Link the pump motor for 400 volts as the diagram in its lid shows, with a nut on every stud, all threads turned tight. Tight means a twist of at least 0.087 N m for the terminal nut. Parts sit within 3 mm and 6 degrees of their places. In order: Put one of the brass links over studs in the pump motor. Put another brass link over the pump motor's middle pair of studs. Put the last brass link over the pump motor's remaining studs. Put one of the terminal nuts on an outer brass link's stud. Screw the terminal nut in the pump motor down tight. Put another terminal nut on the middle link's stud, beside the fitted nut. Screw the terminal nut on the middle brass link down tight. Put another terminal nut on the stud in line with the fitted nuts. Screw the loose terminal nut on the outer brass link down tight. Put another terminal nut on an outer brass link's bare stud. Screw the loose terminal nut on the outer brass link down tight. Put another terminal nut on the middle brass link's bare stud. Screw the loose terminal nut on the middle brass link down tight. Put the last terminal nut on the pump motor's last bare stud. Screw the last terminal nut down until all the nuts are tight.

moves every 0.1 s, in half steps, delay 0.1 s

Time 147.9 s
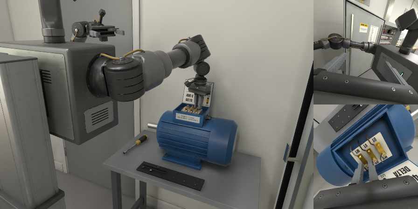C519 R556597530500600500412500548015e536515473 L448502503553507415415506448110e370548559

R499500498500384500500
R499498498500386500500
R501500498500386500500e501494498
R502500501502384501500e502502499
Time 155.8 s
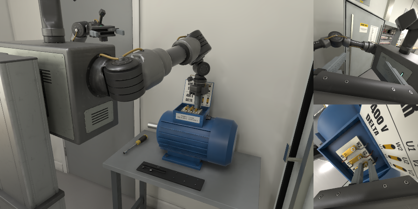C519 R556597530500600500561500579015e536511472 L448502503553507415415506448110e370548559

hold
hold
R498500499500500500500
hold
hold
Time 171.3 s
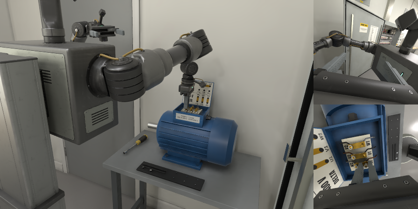C519 R540597530500600500489500401015e537509471 L447502503553507415415506448110e370548559

R501500498500390500500
R500498500500390500500e498494499
R498500499500390500500e502502499
R500502500500390500500
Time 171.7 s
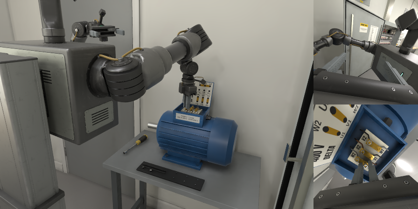C519 R540597530500600500555500417015e536507471 L447502503553507415415506448110e370548559

R500500500500390500500e500500500
R500498500500392500500e502506501
R500500500499390502500e502504499
R500500500500392500493e501498498
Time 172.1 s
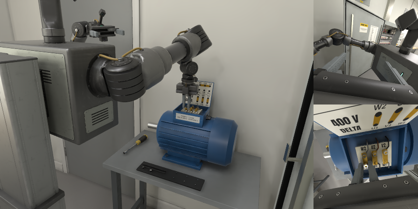C519 R540597530500600500598500481015e536507471 L448502503553507415415506448110e370548559

R500500500500424500500
R500500500500464500500
hold
hold
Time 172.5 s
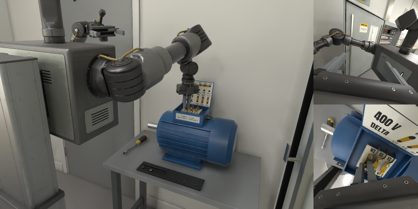C519 R540597530500600500596500526010e535507471 L448502503553507415415506448110e370548559

hold
R501500498500500500497
hold
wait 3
R498500499500516500500
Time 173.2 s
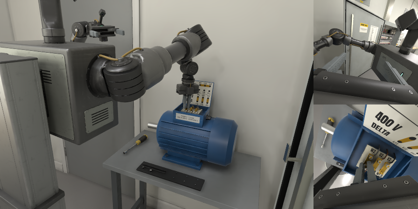C519 R540597530500600500597500525009e536507471 L448502503553507415415506448110e370548559

R498502499500536500500
R498502499500568500500
R500502500500598500500
R500502500500612500500
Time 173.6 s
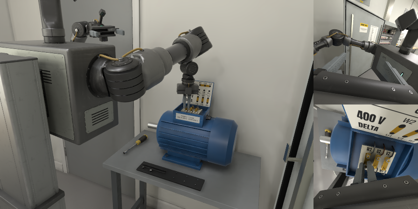C519 R540597530500600500598500481009e537510471 L448502503553507415415506448110e370548559

R499502498500614500500e509518496
R499502498500614500500e505506497
R498502499500616500500e500500500
R498502499500616500500e500502500
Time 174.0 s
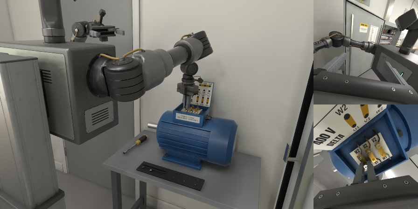C519 R541597530500600500543500410009e538511471 L448502503553507415415506448110e370548559

R498502499500616500500e500502500
R498502499499614502500e500502500
R498502499499614502500e500500500
R498502499500616500500e500500500
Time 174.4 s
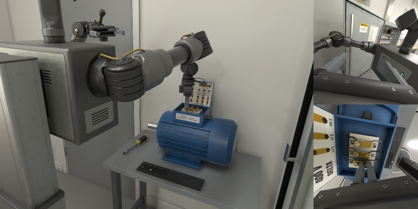C519 R541597530500600500472500404009e538512471 L448502503553507415415506448110e370548559

R498502499500614500500e500500500
R498502499500614500500e500502500
R498502499499614502500e500500500
R498502499499614502500
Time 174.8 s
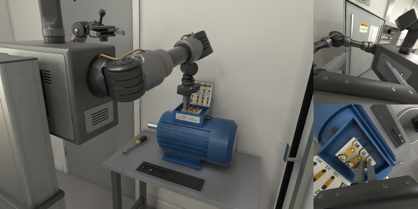C519 R540597530500600500410500456009e538511471 L448502503553507415415506448110e370548559

R500502500500614500500e499502502
R500502500500614500500e498496501
R500500500500614500500
R500500500500616500500e502510501
